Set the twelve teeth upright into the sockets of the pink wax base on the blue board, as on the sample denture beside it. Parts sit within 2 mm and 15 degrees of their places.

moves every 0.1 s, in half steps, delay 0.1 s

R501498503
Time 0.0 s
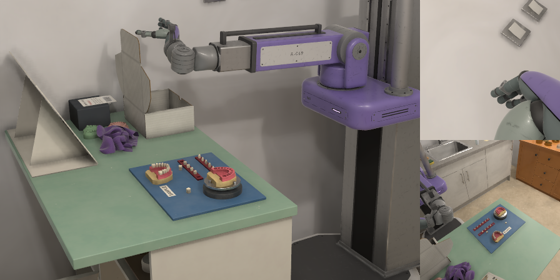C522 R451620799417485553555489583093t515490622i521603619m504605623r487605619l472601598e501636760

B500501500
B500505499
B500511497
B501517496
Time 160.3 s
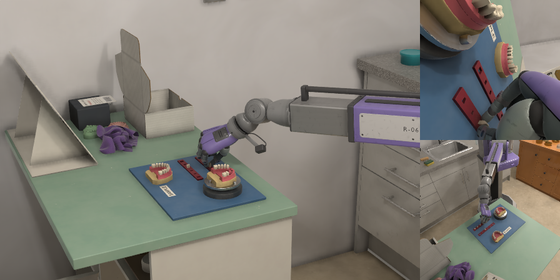C522 R496697703482582554405500469000t515540622i518558621m506537587r492532579l482532571e552651674

hold
R500494500t500507497
R500492500
R500490500t500508497
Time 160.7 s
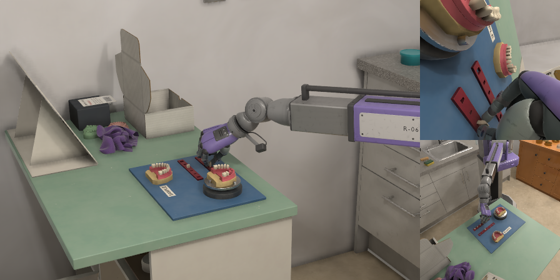C522 R496696703482582554405500469000t515540622i518558621m506537587r492532579l482532571e552651674

R502488501
R503486499
R503488499
hold
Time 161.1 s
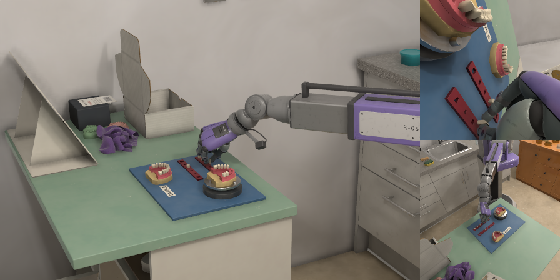C522 R496694703482582554405500469000t515541622i518558621m506537587r492532578l482532571e552649674

hold
hold
R500486500
R501474498
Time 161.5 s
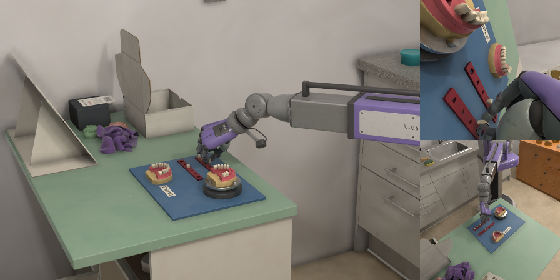C522 R496693703482582554405500469000t515541622i518558621m506537587r492532579l482532571e552648674

R505458491500498500500
R509450480500496500500
R518450460500494500500
R527456440499492502500
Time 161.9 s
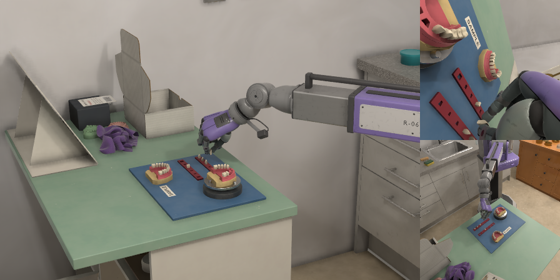C522 R497685700481582554406500467000t515541622i518558621m506537587r492532579l482532571e553643673

R536468419497490501500
R540476408497488501500
R538486409498488499500
R534494419498488499500
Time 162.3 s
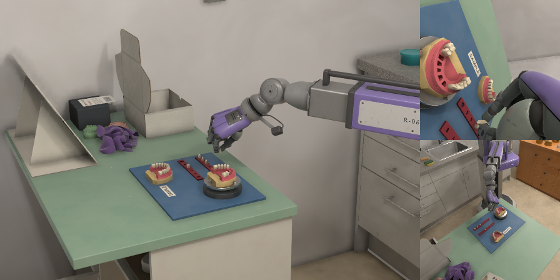C522 R504679683476582552408499460000t515541621i518558621m506537587r492532579l482532571e561637662

R527504433498490499500
R524510449497492501500
R514516471
R506520489498498499500
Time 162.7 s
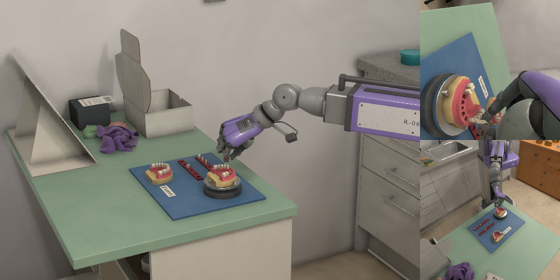C522 R510680670473583549411498454000t515541621i518558621m506537587r492532579l482532571e570638651

R501516498
hold
hold
hold
R501502503
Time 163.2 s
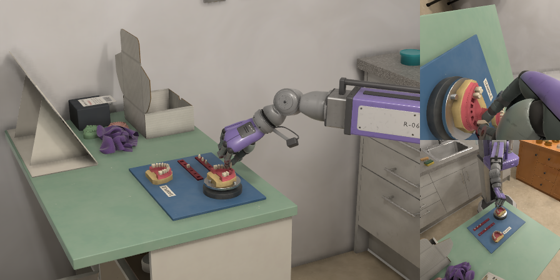C522 R510682670473583549411499454000t515541621i518558621m506537587r492532579l482532571e569640651

R501504503
R500504500
R500504500
R500504500
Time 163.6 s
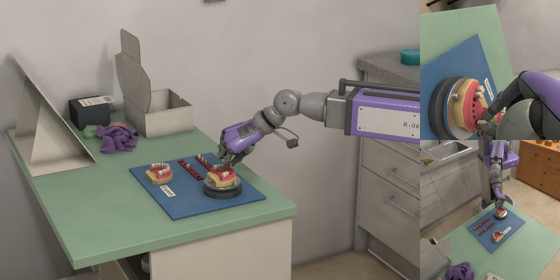C522 R510683670473583549411499454000t515541621i518558621m506537587r492532579l482532571e569640651

R502504501
hold
hold
hold
R500500500
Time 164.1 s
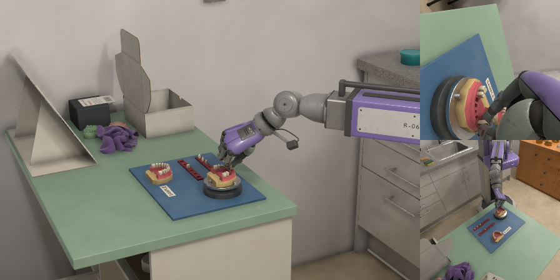C522 R510684670473583549411499454000t515541621i518558621m506537587r492532579l482532571e569641651

R500502500
hold
hold
hold
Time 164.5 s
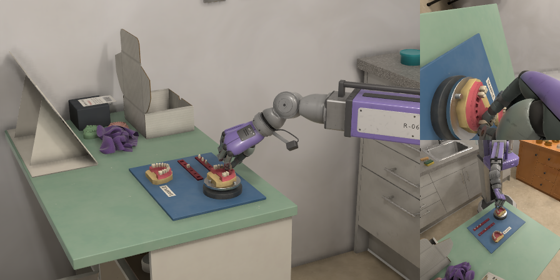C522 R510685670473583549411499454000t515541621i518558621m506537587r492532579l482532571e569641651

Rt499496500i499502500
hold
Rt500496500
Rt499495500i500502500
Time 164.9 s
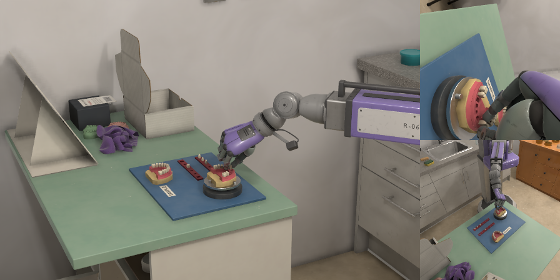C522 R510685670473583549411499454000t514537622i518560621m506537587r492532579l482532571e569641651

Rt499495500i501504501
Rt498495500i501505501
Ri501502500
Rt499499500i501501500
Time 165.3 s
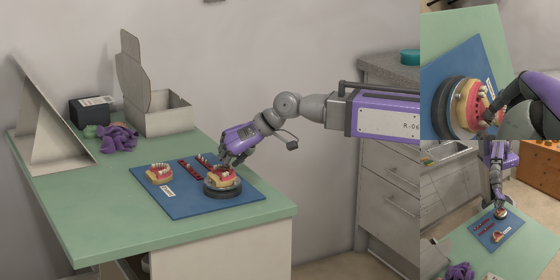C522 R510685670473583549411499454003t513532622i518564622m506537587r492532579l482532571e569641651

Ri501499500
Ri501498500
Ri501498500
Ri501499500
hold
R502492501t502499500i495507501
R502482501i494506501
R497474508500502500500i496504501
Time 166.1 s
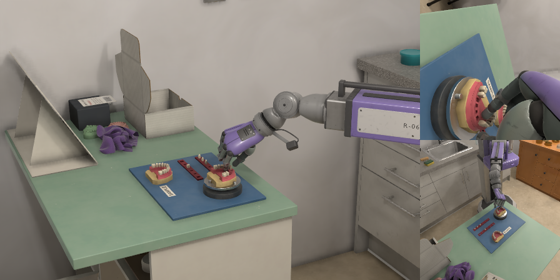C522 R510684670473583549411499454004t513532622i519564622m506537587r492532579l482532571e569641651

R491472520500504500500i499498500
R484476539500506500500t501503500m500500499r500500499
R476486557502506501500t501507498i501493499m500499497r500499496l501500498
R468496574502508501500t501500500i500499500m500499500r500500499l501500500
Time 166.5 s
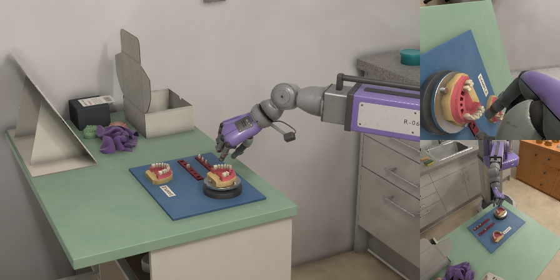C522 R508679674475583549410499456005t515531622i515566623m506537587r492532578l482532571e567637654

R464502587502510501500t500497501m500500501
R462508593502510501500
R463514595502510501500
R464522585503510499500t500499500
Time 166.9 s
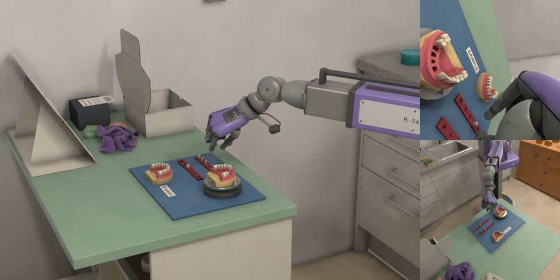C522 R501680691478583552408499462004t515531622i516565623m506536587r492532578l482532570e558637666

R471530572503508499500
R478538552502506501500
R488542534502506501500
R495540515
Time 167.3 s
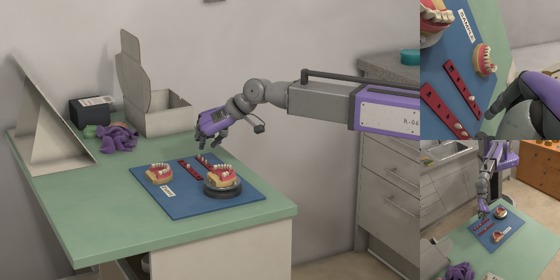C522 R494687707481582554405500467005t515530622i516565623m506536587r492532578l482532570e550644679

R499532504
R503522499
hold
hold
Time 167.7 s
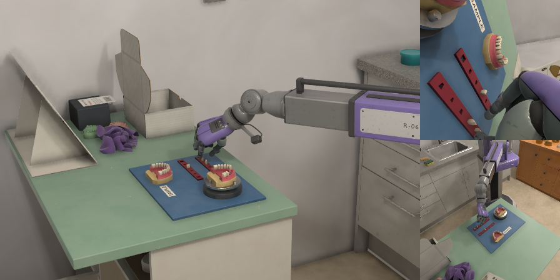C522 R493693708482582554405500469005t515530622i516565623m506536587r492532578l482532570e549648680

hold
R500506500
R500512500
R501516498
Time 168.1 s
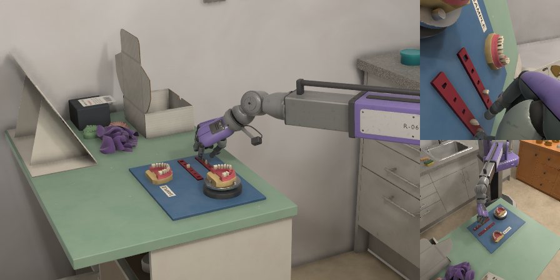C522 R493694708482582554405500469005t515530622i516565623m506536587r492532578l482532570e549650680

R501516498
R501512498
R502508501
hold
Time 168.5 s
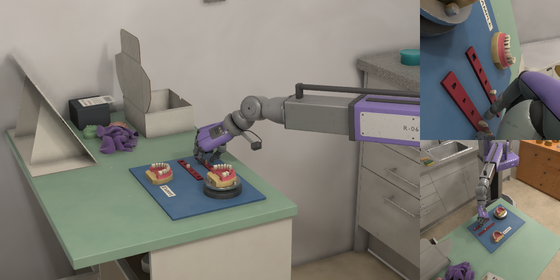C522 R493697708482582554405500468005t515530622i516565623m506536587r492532578l482532570e549652679

hold
hold
Rt500504500i501496499
hold
Rt500505500i501496499
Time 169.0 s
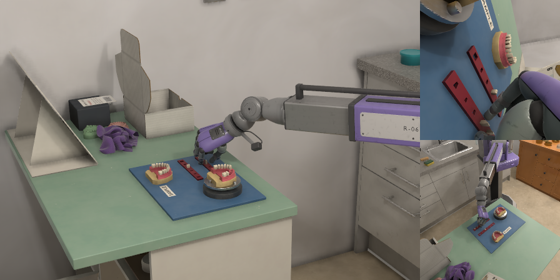C522 R494698708482582554405500469003t515532622i516563622m506536587r492532578l482532570e549652680

Rt501505500i502496499
Rt501505499i502496499
Rt501506499i501496499
Rt501506499i501496499
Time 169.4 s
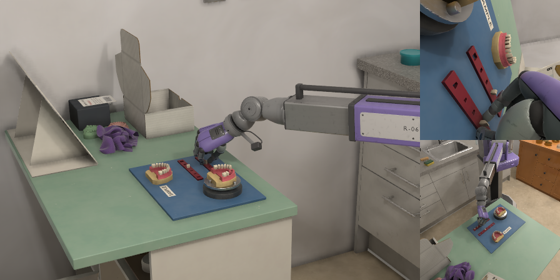C522 R493697708482582554405500469000t516538622i518560621m506536587r492532578l482532570e549652680

Rt500506499i501496499
Rt500506499i501496499
Rt500507498
Rt500508497
